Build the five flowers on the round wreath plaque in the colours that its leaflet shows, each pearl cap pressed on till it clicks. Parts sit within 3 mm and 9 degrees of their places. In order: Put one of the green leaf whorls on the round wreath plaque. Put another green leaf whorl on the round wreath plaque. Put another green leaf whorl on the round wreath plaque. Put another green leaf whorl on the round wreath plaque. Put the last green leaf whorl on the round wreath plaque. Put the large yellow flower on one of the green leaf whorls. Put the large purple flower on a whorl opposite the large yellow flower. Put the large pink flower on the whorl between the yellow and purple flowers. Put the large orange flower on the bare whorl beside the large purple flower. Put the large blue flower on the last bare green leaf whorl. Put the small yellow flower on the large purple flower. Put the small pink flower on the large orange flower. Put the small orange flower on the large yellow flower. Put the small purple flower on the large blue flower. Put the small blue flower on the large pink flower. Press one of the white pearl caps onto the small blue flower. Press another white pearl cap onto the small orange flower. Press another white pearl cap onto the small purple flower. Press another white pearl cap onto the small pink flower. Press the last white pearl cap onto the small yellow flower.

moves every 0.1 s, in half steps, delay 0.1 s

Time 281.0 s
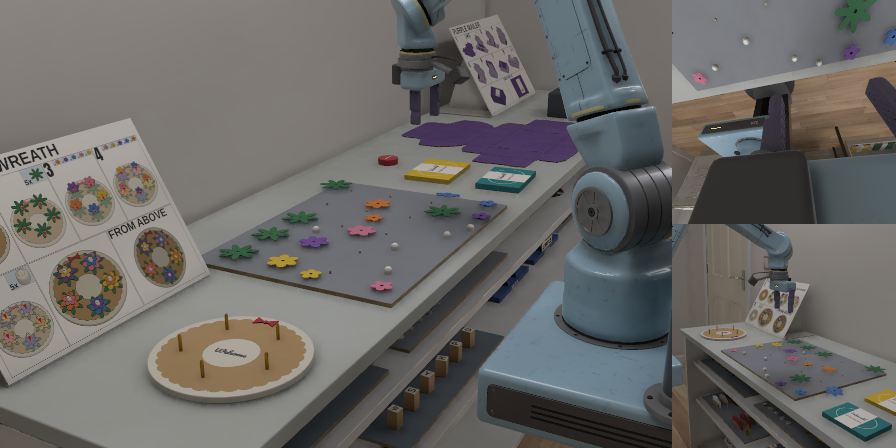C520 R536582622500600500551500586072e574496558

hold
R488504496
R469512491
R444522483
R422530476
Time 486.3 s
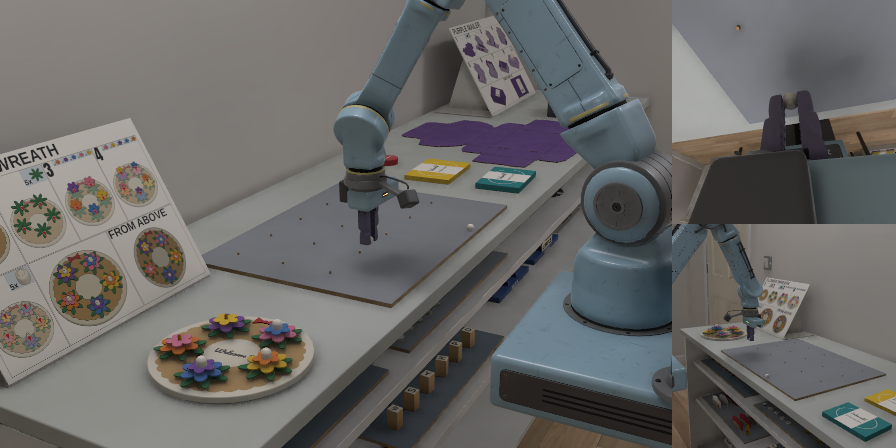C520 R509622576501600500553499585012e553504560

R425500424500494500500
R425500424500494500500
R425500424500494500500
R427500425500494500500
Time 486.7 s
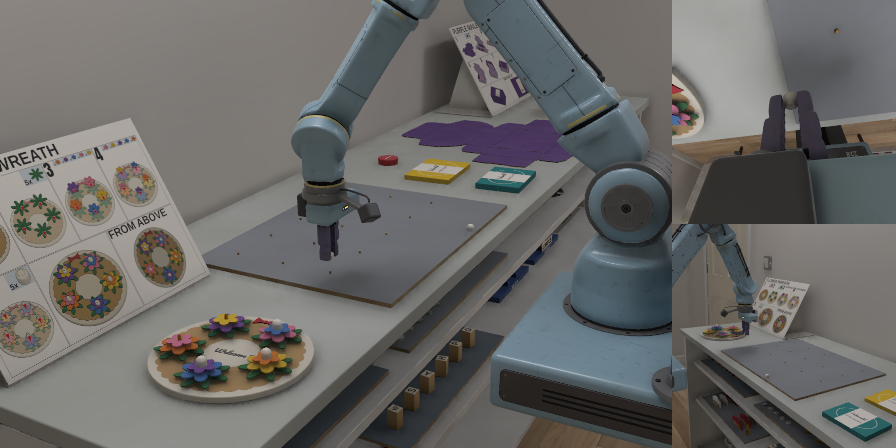C520 R493622560500600500549500587012e543507552

R425500424500492500500
R425500424500494500500
R427502425500494500500e457532468
R425500424500494503500
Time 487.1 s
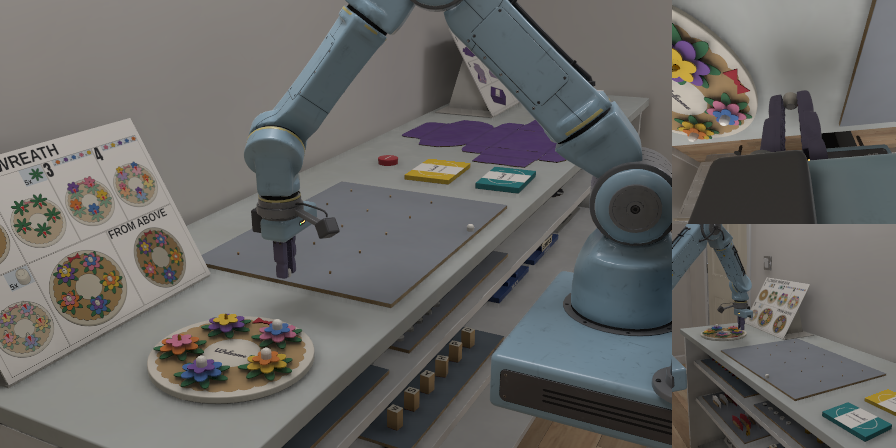C520 R476622543501600500545499589012e533513543

R424500423499494502500
R425500424500494500500
R425500427
R427500425500496500500
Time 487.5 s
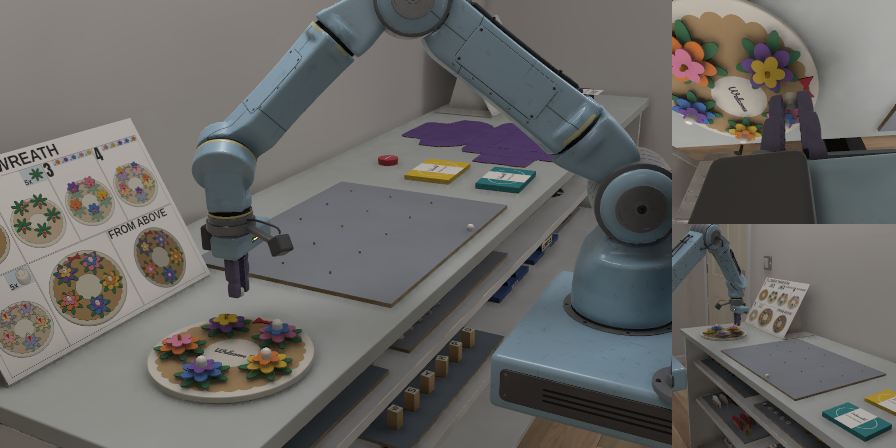C520 R460622527501600501540499591012e524521535

R430502428
R444502445499498502500
R462500461499498502500
R479500481
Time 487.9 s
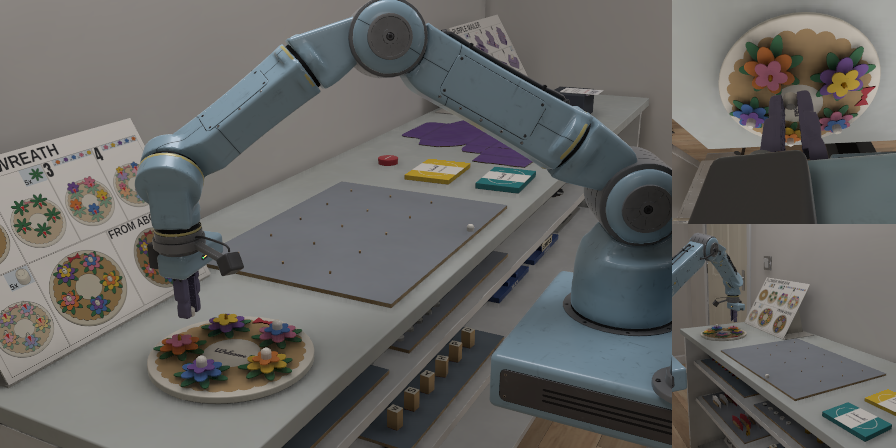C520 R445622512501600501539499592012e515532526

hold
hold
hold
R500512500502500501500
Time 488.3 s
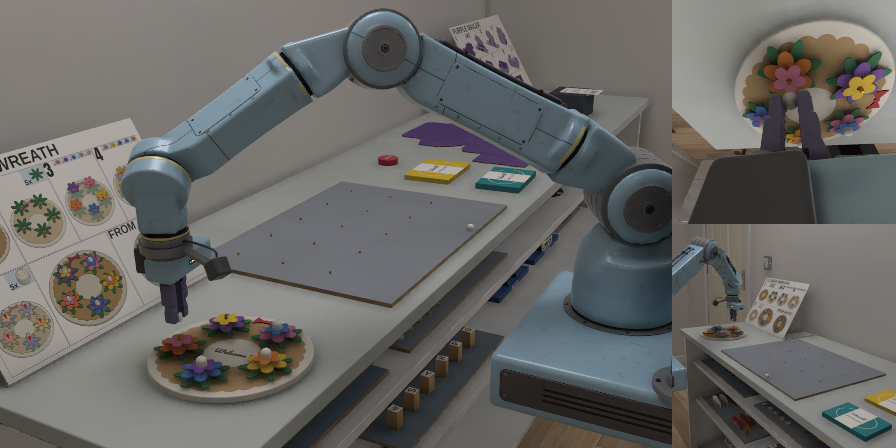C520 R443622510500600500538500592012e514535524

R500526500
R500528500
R500522500
R500516500
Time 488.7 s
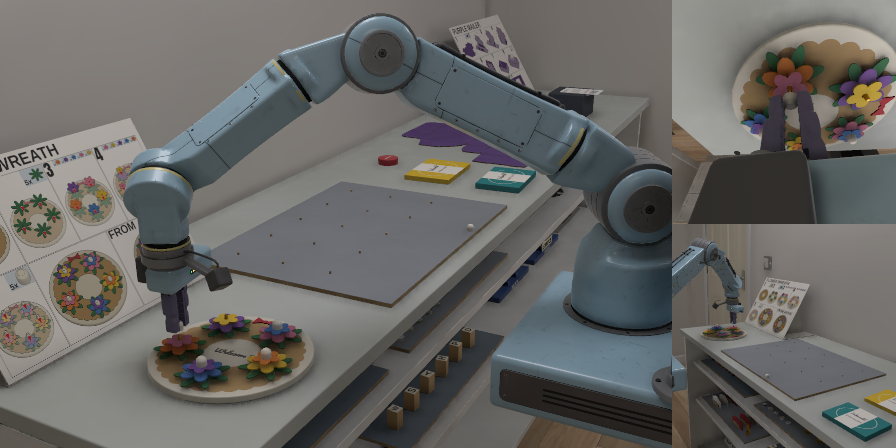C520 R443626510500600501538499592012e513536524

R500512500
R500506500
hold
hold
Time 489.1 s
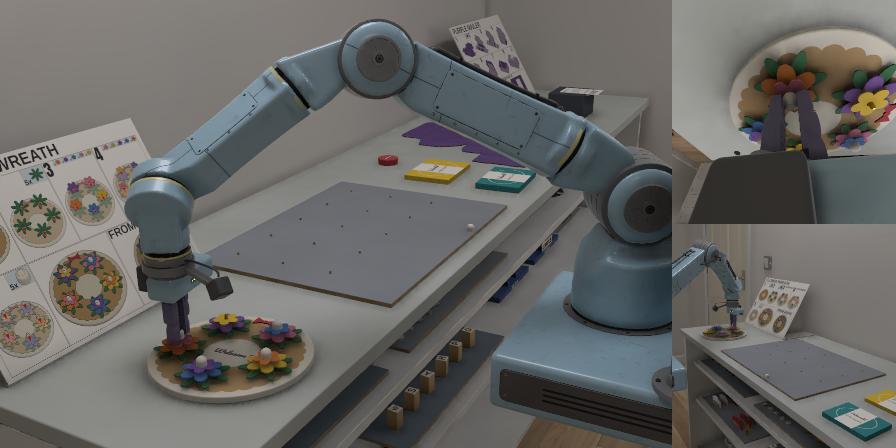C520 R443629510500600501538499592012e512538524

R500506500
R500510500
R500512500
R500516500
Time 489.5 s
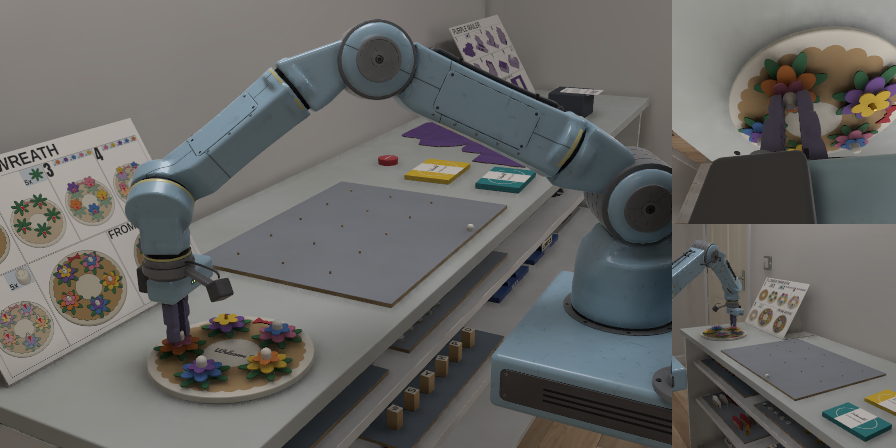C520 R443629510500600501538499592012e512538523

hold
hold
R500508500
R500502500
R500500500
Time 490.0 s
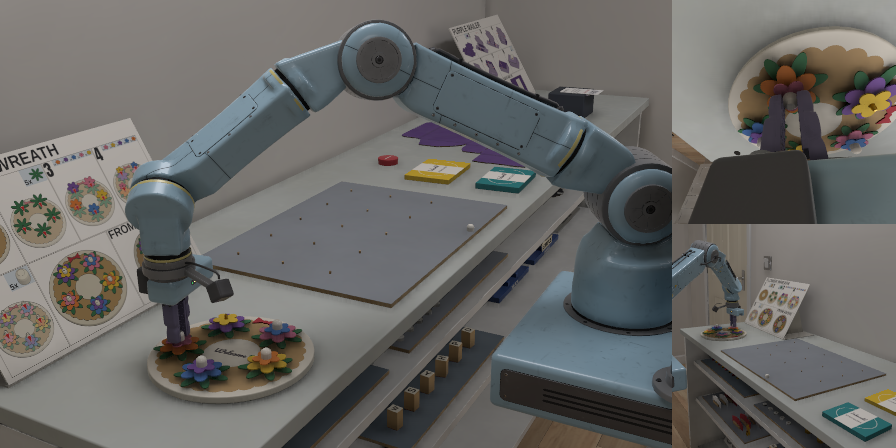C520 R443629510500600501538499592012e512538523

R500496500
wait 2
R500496497500500500510
R498496496500500500509
hold
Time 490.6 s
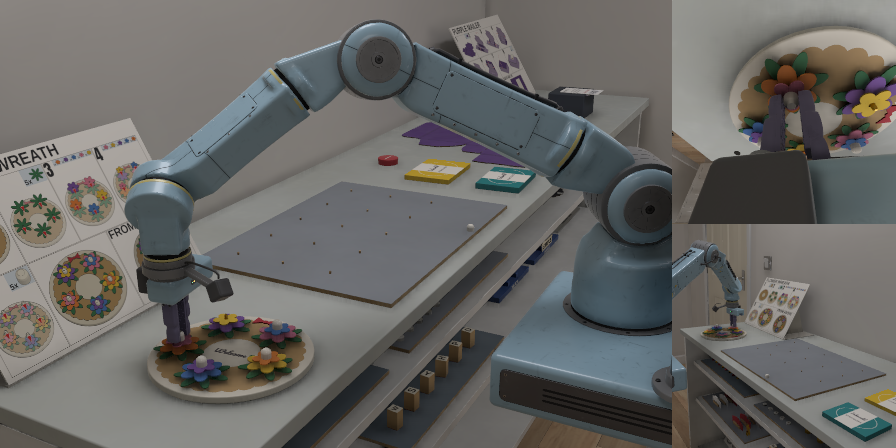C520 R443629509500600501538499592018e512538523

hold
hold
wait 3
R502486501
R508470506
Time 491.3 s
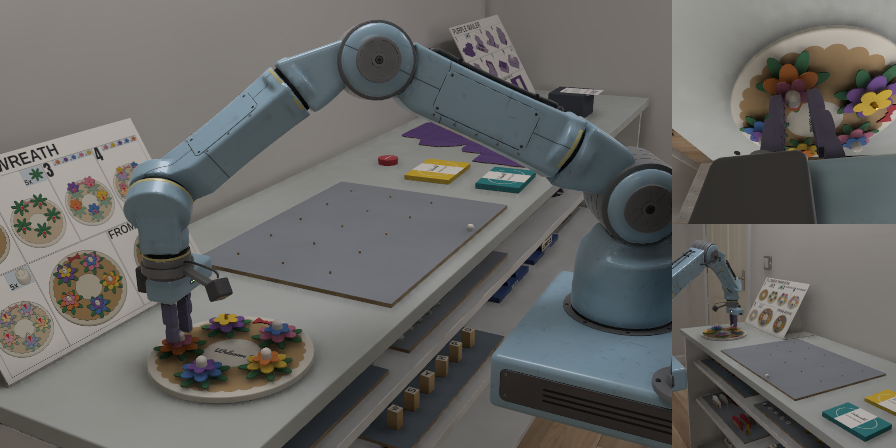C520 R443629509500600501538499593021e512538523

R529466528
R551472552
R568482568
R576492572
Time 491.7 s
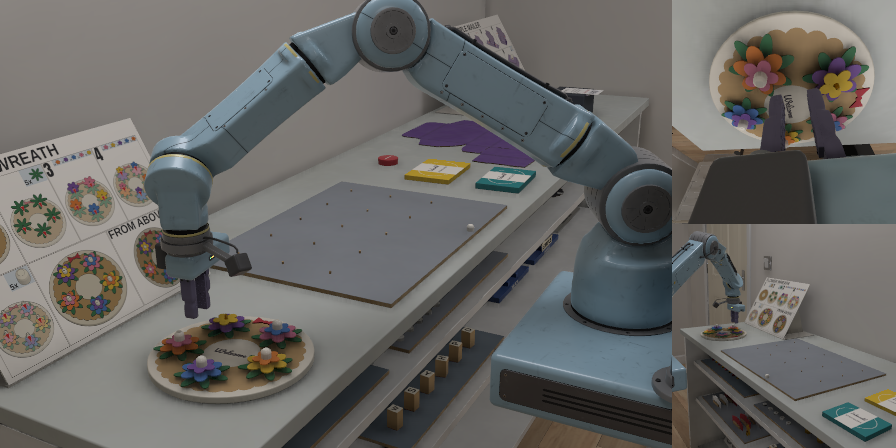C520 R450622517500600501538499592021e517530527

R576500574e543452552
R576500574
R578500576
R576500574
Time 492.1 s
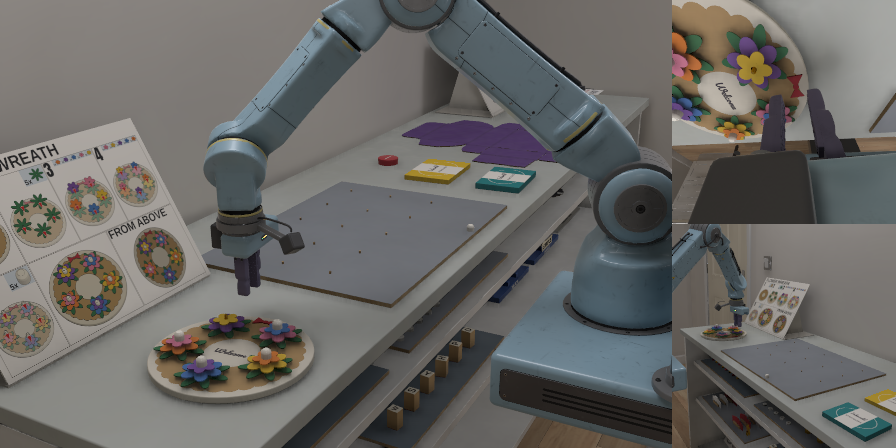C520 R467622533500600501538499592021e527518538

R576500574500502500500
R576498574
R578498576
R575500576
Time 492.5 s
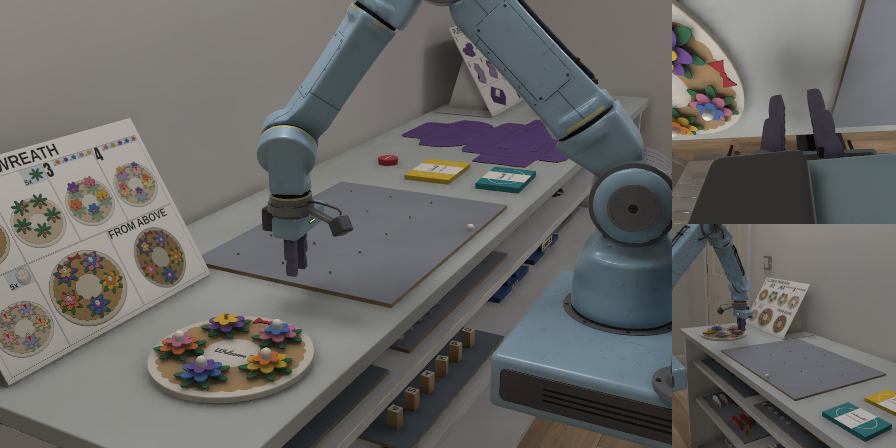C520 R484622549499600501539500592021e537511546

R575500576
R578500576
R578500576500502500500
R578500576
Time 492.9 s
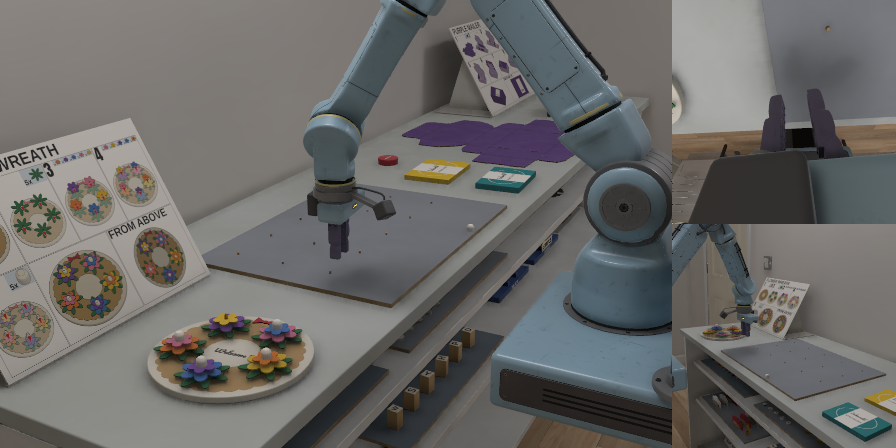C520 R501622565499600501539500592021e547506555

R576500574
R576500574
R576500574
R578500576498502499500
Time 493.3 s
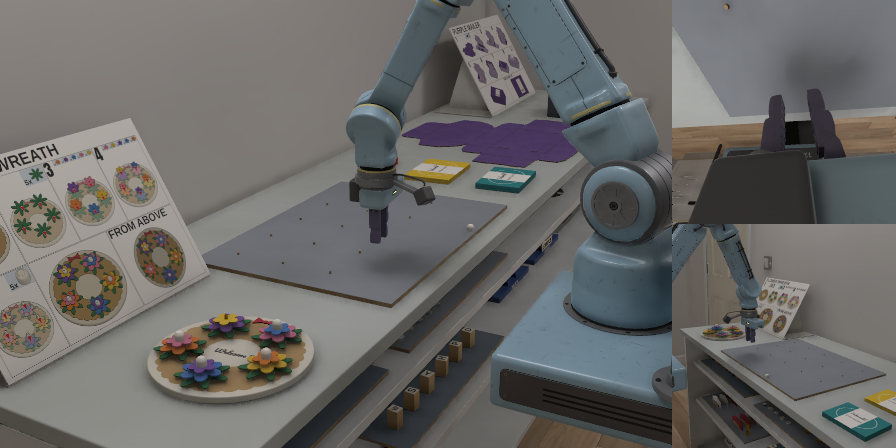C520 R518622581499600500540500592021e558503563

R576500577
R576500574
R576500574
R578500576
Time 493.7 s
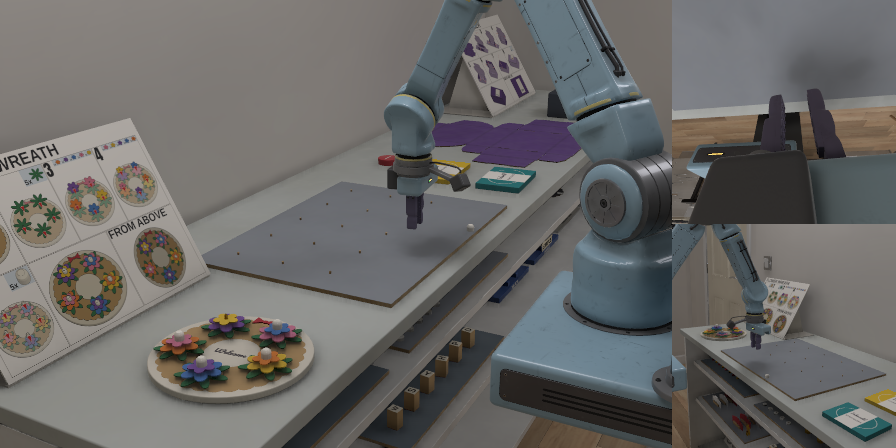C520 R534622597500600500540500592021e569502572

R576502577
R576504574501502498500e555510537
R575508573e554514538
R571512571e545516539
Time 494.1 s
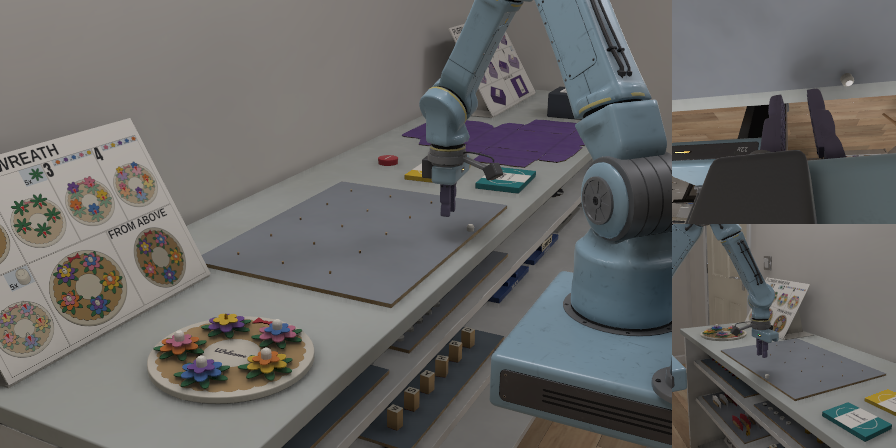C520 R551623614500600500541500591021e580503580

R554518554e531516535
R535522533e516518528
R514516514e506510515
Re500504503
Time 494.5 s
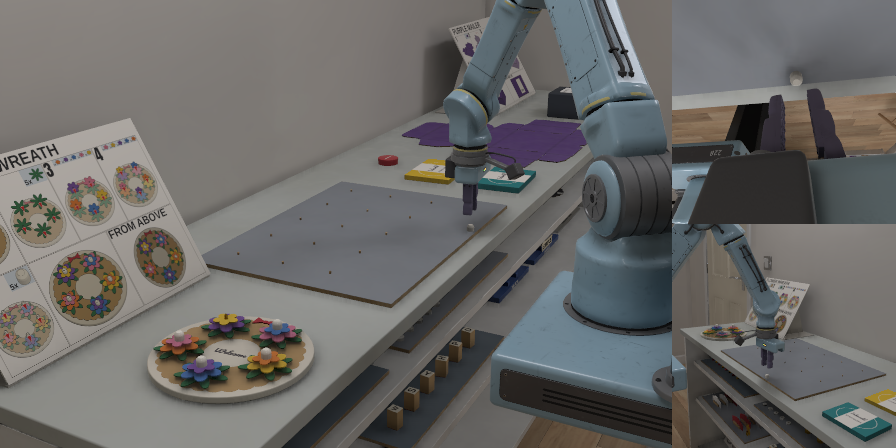C520 R561626624500600500541500591021e588507587

hold
hold
R502516501
R502532501
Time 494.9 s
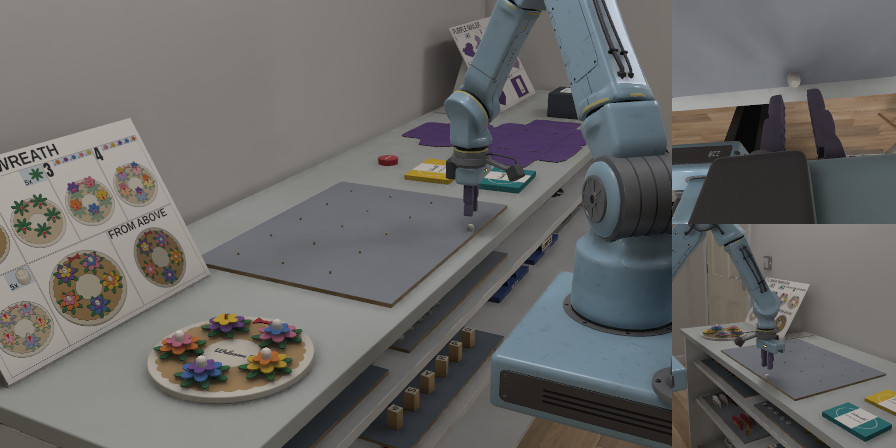C520 R562627624501600500541500591021e588507588

R500534500
R498526499
R500520500
R502516501
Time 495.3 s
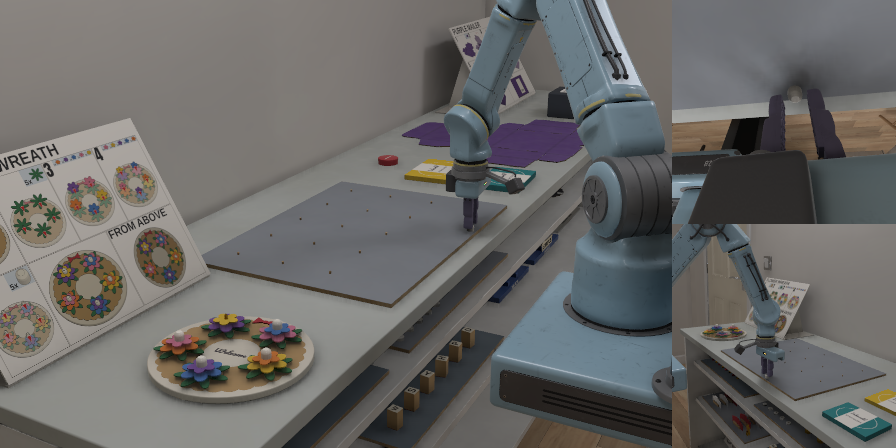C520 R562633624501600500541500591021e586511592

R502508501
R502500504
R502500504500500503479
hold
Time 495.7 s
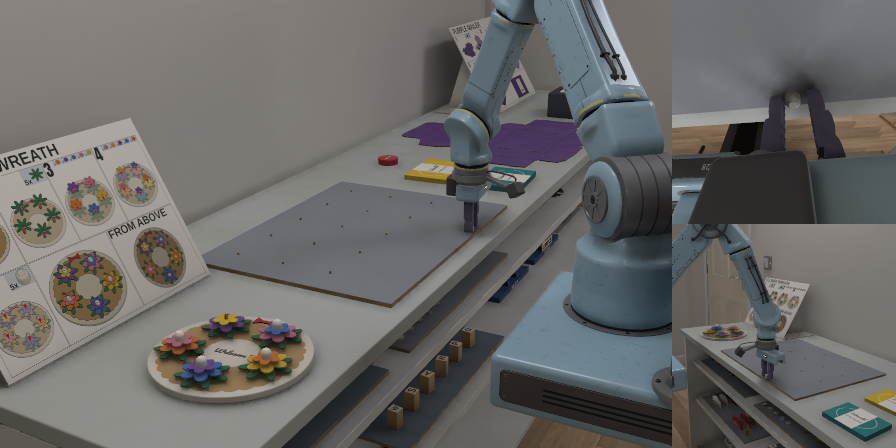C520 R562635625500600500541500591021e585512593

R500500500500500500500
hold
hold
hold
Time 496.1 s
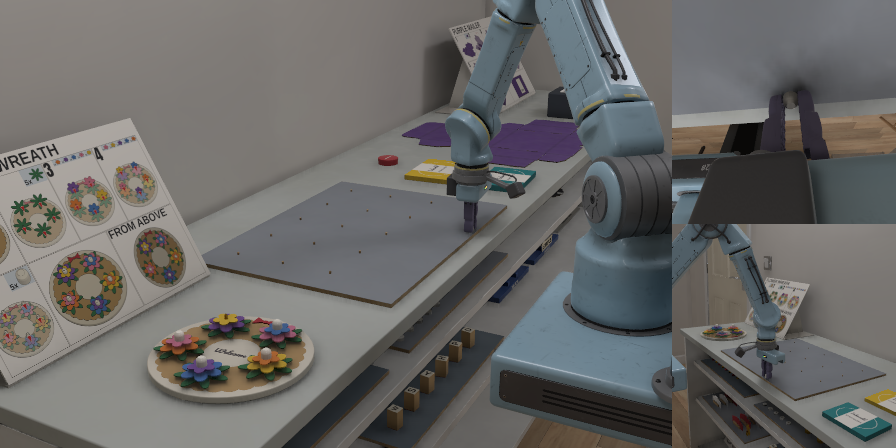C520 R562635625500600500541500591013e586513593

hold
hold
R500484500
R495464496
R481446479
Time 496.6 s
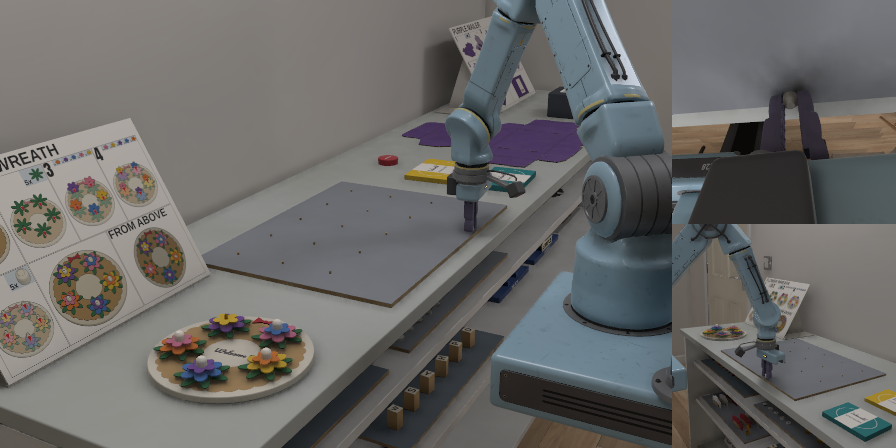C520 R562634625500600500541500591013e586512592

R461440463
R440456444
R429480429
R421494423
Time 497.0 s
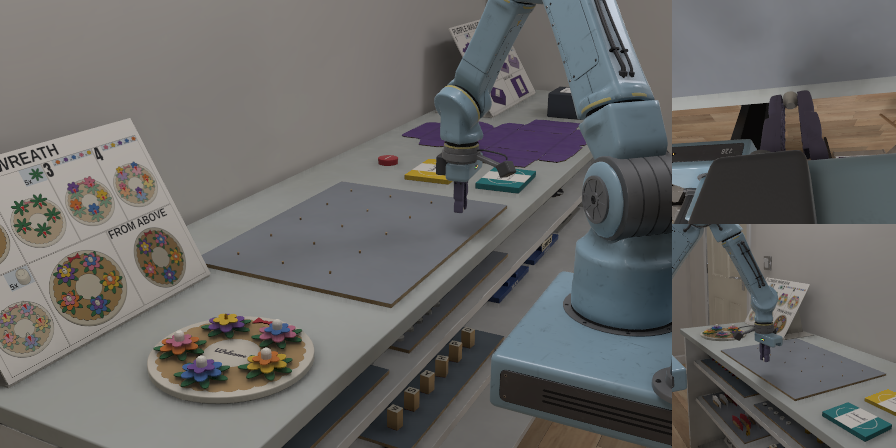C520 R554623617500600501541500591013e584504583

R421498423
R420500425
R419500422
R421500423
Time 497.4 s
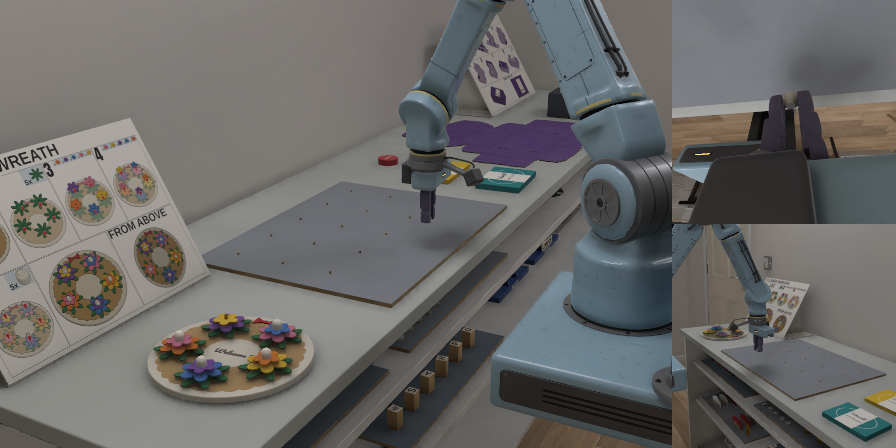C520 R537622601500600500541500591013e572502574

R422500424
R421500423
R419500422
R420500425
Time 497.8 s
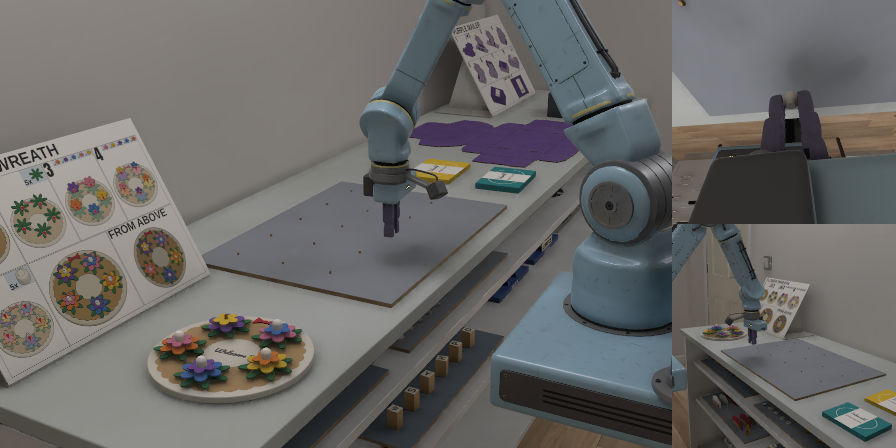C520 R519622584500600500541500591013e561503566

R421502423
R419500422
R419500422
R422500424
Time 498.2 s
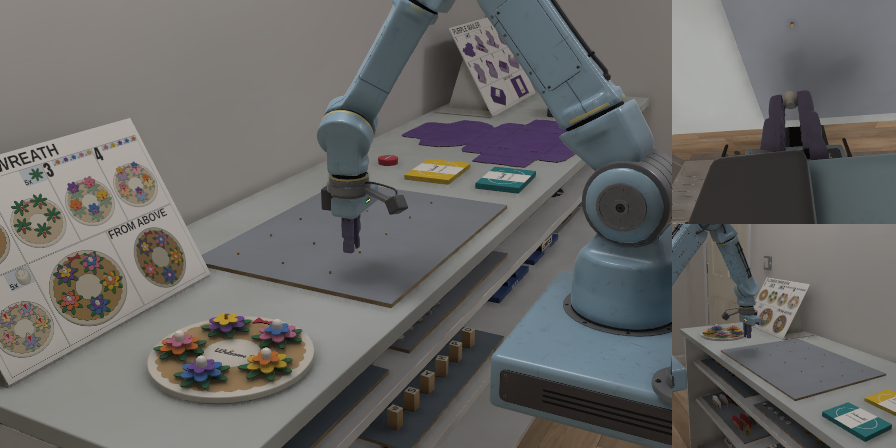C520 R502622567500600500541500591013e549505557

R421500423
R421500423
R420500425
R420500425
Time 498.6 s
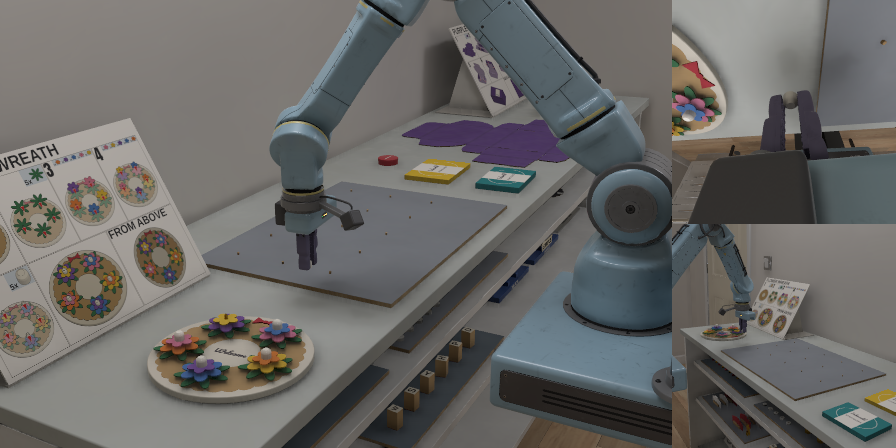C520 R484622551500600500541500591013e539510548

R421502423e454534465
R422500424
R424500428
R440500441
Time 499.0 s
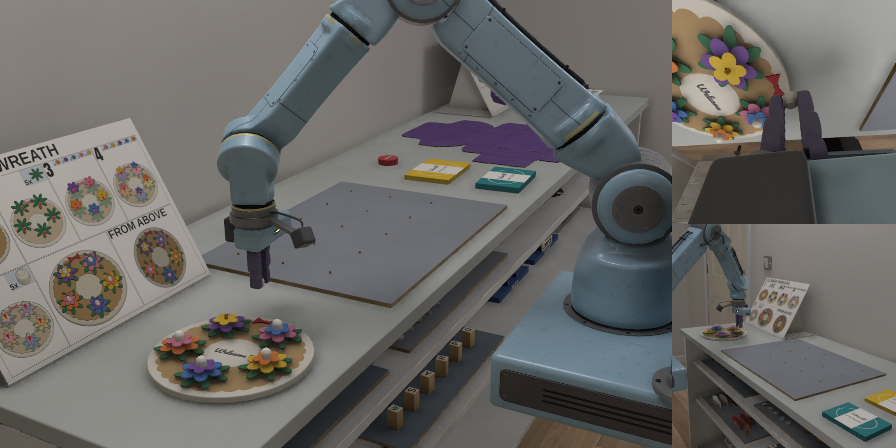C520 R467622534500600500541500591013e528517539

R459500459
R479500481
hold
hold
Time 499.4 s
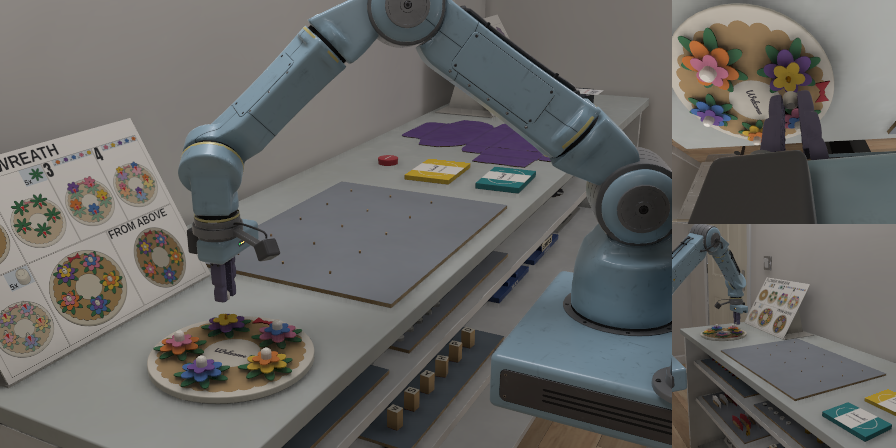C520 R457622525500600501541500591013e523523534

hold
R500514500
R500526500
R500528500
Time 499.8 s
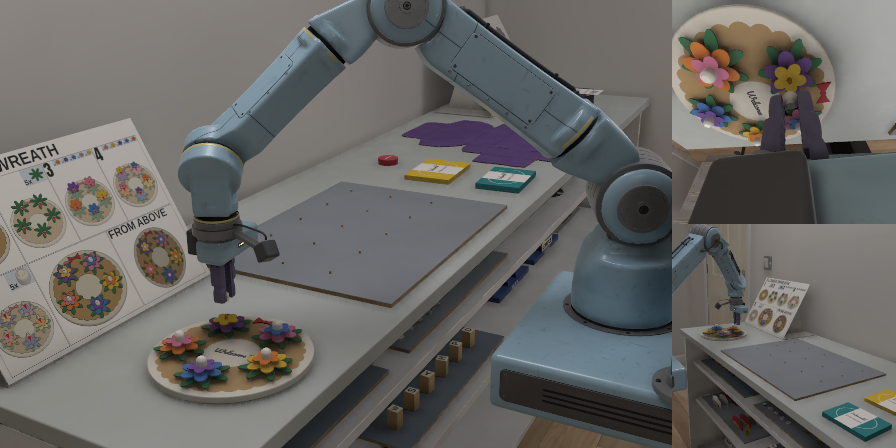C520 R457623525499600500541500591013e522523534

R502520501
R500516500
R500514500
R500508500
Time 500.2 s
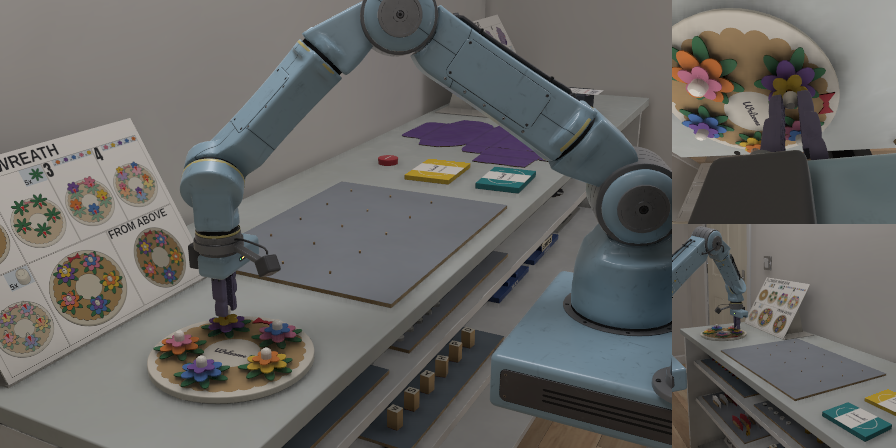C520 R457628525499600500541500591013e520526534

hold
hold
R500506500
R500510500
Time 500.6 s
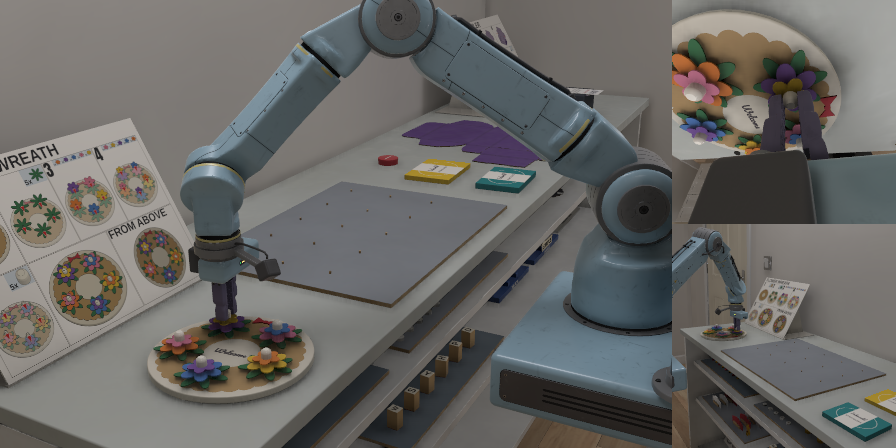C520 R457629525499600500541500591013e520526534

R500512500
R500514500
R500514500500500500500
hold
R500508500
R500502500
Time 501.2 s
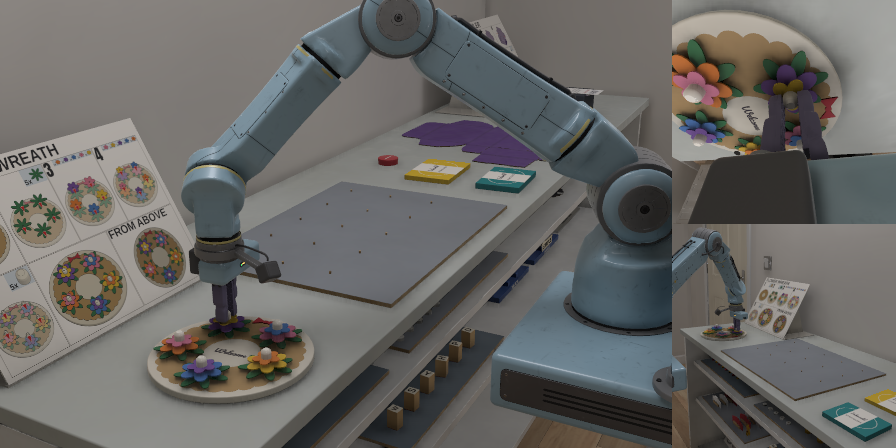C520 R457630525499600501541500591013e520527534

R500500500
R500496500
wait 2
R498496499500500500510
R498496496500500500509
